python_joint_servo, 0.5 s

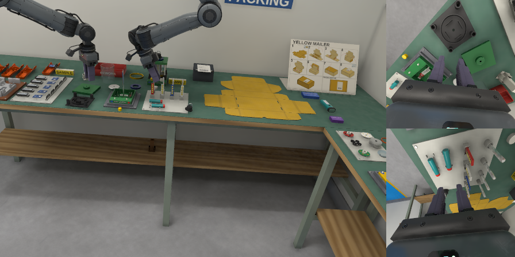R joints 5 27 -88 96 47 -96 129, 148 -157 939, 0 -42 -91, 100 0 0, 28. L joints -24 31 -43 105 -11 -67 10, 137 155 922, 0 0 -100, 77 63 0, 30. Torso joints 742. Base. Camera -1240 -282 1501, 86 -5 -51, 0 -100 9
right.servo_j([0.081, 0.466, -1.532, 1.674, 0.828, -1.676, 2.244])
right.gripper.move(0.028)
left.servo_j([-0.417, 0.548, -0.750, 1.838, -0.186, -1.161, 0.180])
left.gripper.move(0.030)
torso.move(0.742)
base.move(0.000, 0.000, 0.000)

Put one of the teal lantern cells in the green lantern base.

right.servo_j([0.081, 0.470, -1.530, 1.681, 0.808, -1.679, 2.260])
left.servo_j([-0.413, 0.555, -0.753, 1.846, -0.198, -1.165, 0.189])
torso.move(0.700)
